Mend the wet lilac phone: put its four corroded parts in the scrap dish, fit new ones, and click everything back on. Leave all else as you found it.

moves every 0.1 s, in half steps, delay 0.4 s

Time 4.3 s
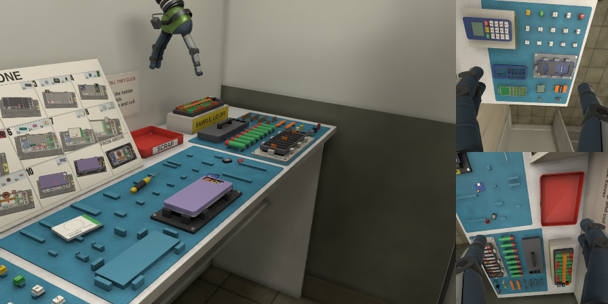C520 R467545527500600500414500550126t500425646i512574647m488574647e530457515 L408545351500600500586500450126t500575645i512426647m488426647e477474377

R508496500 L509496502
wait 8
R508498498 L507496502t500499500i500501500m500501500
R505500495502502501500 L507496502499500502500t500491500i500509500m500509500
R502502493505504503500 Lt500488500i500512500m500512500
R502502493 L507496502t500489500i500511500m500511500
Lt500489500i500511500m500511500
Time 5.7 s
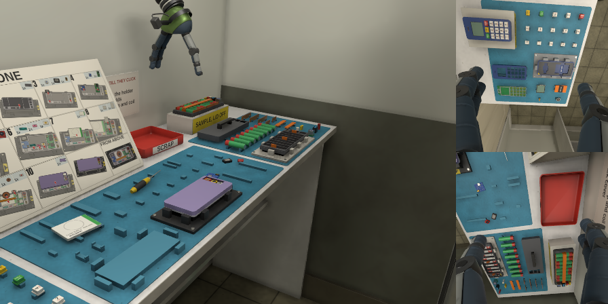C520 R467545527501600500414501550126t500425646i512574647m488574647e530458515 L408545351500600500586500450126t500575645i512426647m488426647e477474377

Lt500492500i500506500m500506500
Lt500489501i500508501m500508501
Lt500499500i500502500m500502500
Lt500498499i500504499m500504499
Lt500488500i500509500m500509500
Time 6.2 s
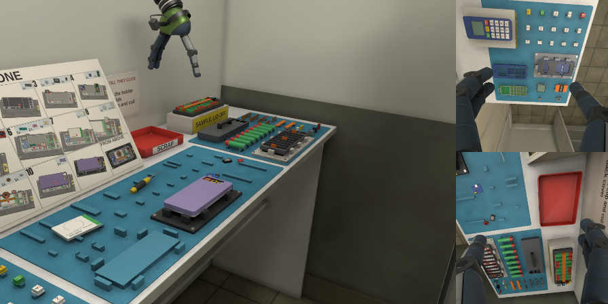C520 R466545527500600502414499552126t500425646i512574647m488574647e530458514 L408545351500600500586500450104t500561646i512440647m488440647e478475377

Lt500468496i500523499m500523499
R508498498502500499500 L506498500501498502500t500502500i500499500m500499500
R505500495504502501500 L504502499499494504500
R499504488509504502500 L499512496495488512500
R491508482514508504500 L494522493493480519500
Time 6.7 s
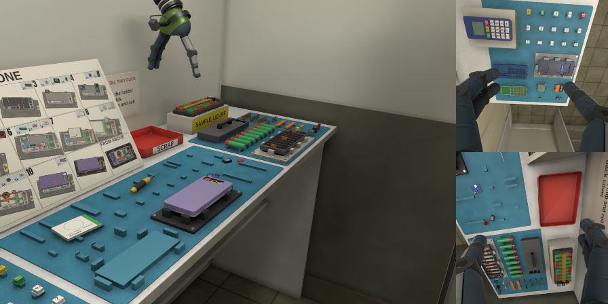C520 R466546527500600502415499552126t500425646i512574647m488574647e530458514 L408545351500600500586500450086t500552646i512449647m488449647e478475377

R482514472521512507500e505554465 L491532490489470526500
R476520461526518509500e506564457 L485540485486460533500
R474524451528522511500 L485546483484450540500
R471524440531528514500 L486552481484442546500
R470524430534532517500e504542434 L493552477485432550500
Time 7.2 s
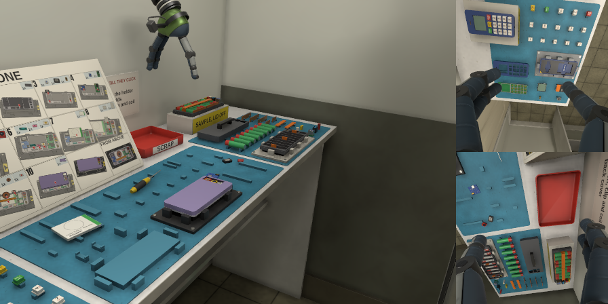C520 R465546526499600506416496553126t500425646i512574647m488574647e530460512 L407547350495600498589503454087t500553646i512449647m488449647e479477377

R470522417535536521500 L502552477486422554500
R477524405534540524500 L516548475489412555500
R483520395532544526500 L531546477493404556500
R493518386527548530500 L551542481497398557500
R502516375524552533500 L569540487503392555500
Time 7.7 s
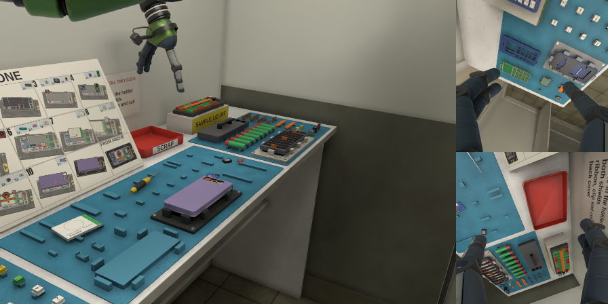C520 R458551517495597525425480563126t500425646i512574647m488574647e531469502 L403556347473595483596524483088t500553646i512448647m488448647e486491377

R516516367518554534500 L588538496509388554500
R527514359512556536500 L604536506516384549500
R540512354506556538500 L618534519523382545500
R549510351500556537500 L629530530530382541500
R560510350495556535500 L635526545538384537500
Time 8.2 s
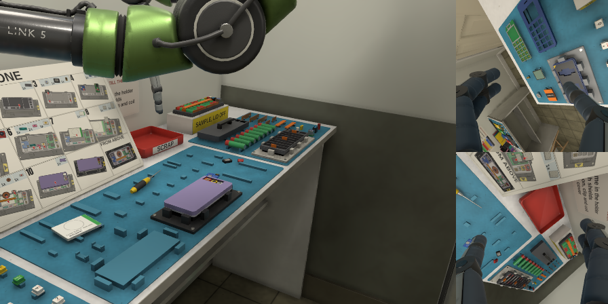C520 R453555497490588547451454575126t500425646i512574647m488574647e536485487 L407565342460580456573557537088t500553646i512448647m488448647e502510380

R568510352488554532500 L639522558543388534500
R578508355482552530500 L637516572548392530500
R583506360477550529500 L633508581553398525500
R586504370474546526500 L625500589555404520500
R584504379473542522500 L616492594556412515500
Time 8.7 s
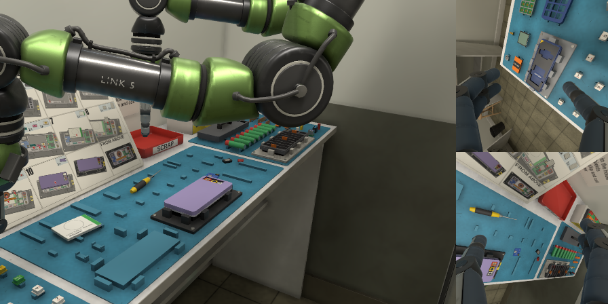C520 R459558469489582556494444582126t500425646i512574647m488574647e549501473 L429572345477578442507561579088t500553646i512448647m488448647e525525384

R581502388472538518500 L603484593555422511500
R577500399473534516500 L590478591553432510500
R569496412474528511500 L577474582548442507500
R560496427476524509500 L564474573543452505500
R551496444479518508500 L550476559534462503500
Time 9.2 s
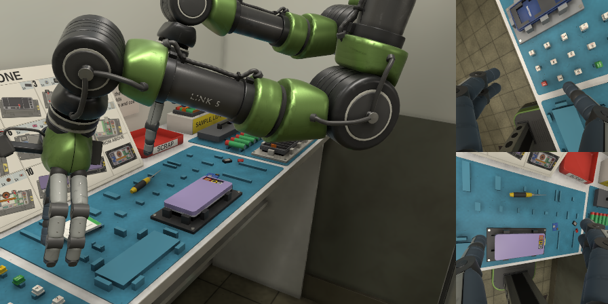C520 R474559442490588547531458585126t500425646i512574647m488574647e564513466 L454574360496593463443528577088t500553646i512448647m488448647e549533390

R539496460485512504500 L537480542526474503500
R525496476490508503500 L524486526517484501500
R515498487 L515492515
L507494509504496501500
L503496503
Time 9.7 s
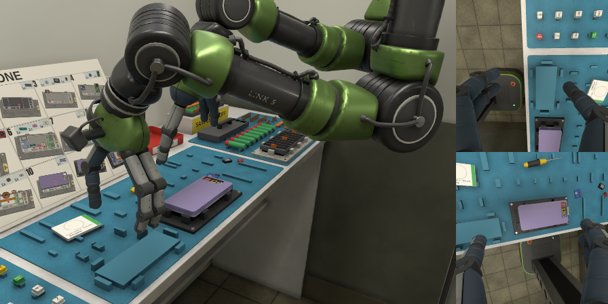C520 R487559425491594534550475583126t500425646i512574647m488574647e575519464 L469570376500600493416504554088t500553646i512448647m488448647e564534394

R502498499
hold
hold
hold
hold
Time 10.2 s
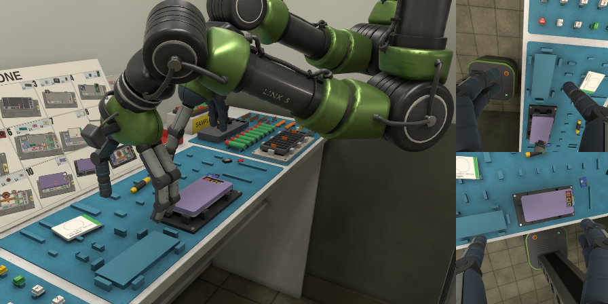C520 R490559422491595530553479582126t500425646i512574647m488574647e577520464 L472568380500600501412499548088t500553646i512448647m488448647e568534395

R504498501 L506498500
R505496503
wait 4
B501497500
B503489500
B506477500
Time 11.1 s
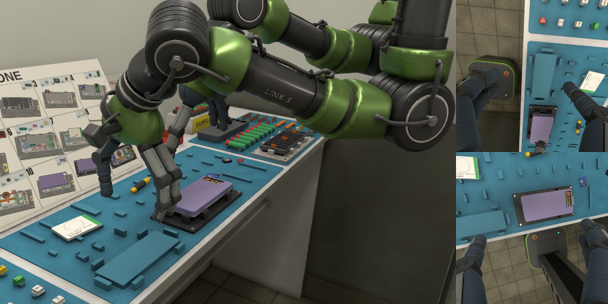C520 R490559422491595530553479582126t500425646i512574647m488574647e577520464 L472568380499600501412499548088t500553646i512448647m488448647e568534396

B509465500
B511454500
B514445500
B515439500
B516435500
R501500496 B516435500
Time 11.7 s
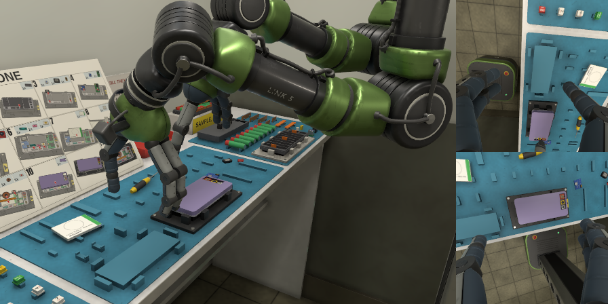C520 R492559429491595531553479582126t500425646i512574647m488574647e580520472 L474569387500600501412499548088t500553646i512448647m488448647e571534404

B517436500
B515441500
B513447500
B511456500
B509465500
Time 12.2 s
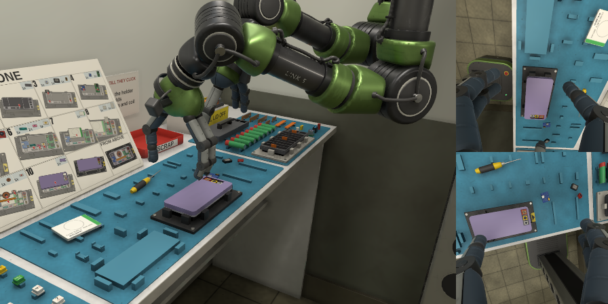C520 R502559461491595530553479582126t500425646i512574647m488574647e589520503 L484568419500600501412499548088t500553646i512448647m488448647e580534435

B506477500
hold
hold
hold
hold
